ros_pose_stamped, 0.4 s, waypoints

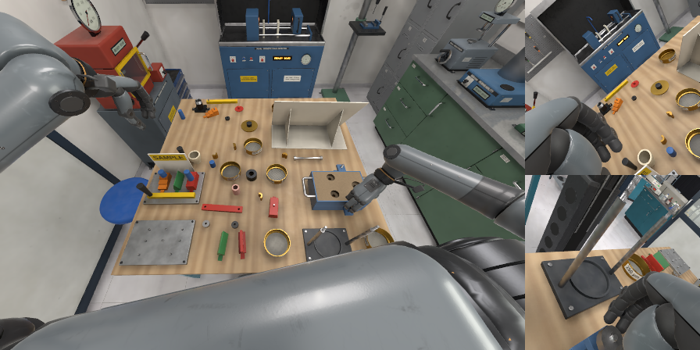R 318 -422 958, 1 1 -100, -32 95 1, 35, tips 16 21 123, 26 73 125, 6 73 125, -13 40 66. L 547 216 1286, 1 0 -100, -97 26 -1, 26, tips 16 -25 124, 25 -68 124, 6 -68 125, -13 -40 67. Base. Head -11 57. Camera 120 -14 1587, 54 -11 -84, -20 -98 0
right_pose: {position: {x: 0.3180, y: -0.4217, z: 0.9581}, orientation: {x: -0.163, y: 0.987, z: 0.005, w: 0.008}}
right_gripper: {position: 0.0355}
right_thumb: {thumb_x: 0.0164, thumb_y: 0.0210, thumb_z: 0.1233}
right_index: {index_x: 0.0259, index_y: 0.0731, index_z: 0.1246}
right_middle: {middle_x: 0.0056, middle_y: 0.0729, middle_z: 0.1250}
right_ring: {ring_x: -0.0131, ring_y: 0.0402, ring_z: 0.0664}
left_pose: {position: {x: 0.5471, y: 0.2159, z: 1.2858}, orientation: {x: -0.610, y: 0.792, z: -0.003, w: 0.003}}
left_gripper: {position: 0.0263}
left_thumb: {thumb_x: 0.0164, thumb_y: -0.0253, thumb_z: 0.1236}
left_index: {index_x: 0.0255, index_y: -0.0682, index_z: 0.1245}
left_middle: {middle_x: 0.0056, middle_y: -0.0680, middle_z: 0.1249}
left_ring: {ring_x: -0.0131, ring_y: -0.0404, ring_z: 0.0666}
base: {forward: 0.0000, left: 0.0000, turn_left: 0.000}
head: {pan: -0.197, tilt: 0.990}

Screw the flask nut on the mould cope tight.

right_pose: {position: {x: 0.3168, y: -0.4235, z: 0.9576}, orientation: {x: -0.535, y: 0.845, z: 0.001, w: 0.005}}
right_gripper: {position: 0.0238}
right_thumb: {thumb_x: 0.0165, thumb_y: 0.0267, thumb_z: 0.1233}
right_index: {index_x: 0.0257, index_y: 0.0655, index_z: 0.1247}
right_middle: {middle_x: 0.0056, middle_y: 0.0657, middle_z: 0.1243}
right_ring: {ring_x: -0.0132, ring_y: 0.0402, ring_z: 0.0662}
left_pose: {position: {x: 0.5467, y: 0.2160, z: 1.2859}, orientation: {x: -0.610, y: 0.792, z: -0.003, w: 0.003}}
left_gripper: {position: 0.0264}
left_thumb: {thumb_x: 0.0165, thumb_y: -0.0252, thumb_z: 0.1236}
left_index: {index_x: 0.0254, index_y: -0.0683, index_z: 0.1244}
left_middle: {middle_x: 0.0056, middle_y: -0.0681, middle_z: 0.1249}
head: {pan: -0.195, tilt: 0.989}
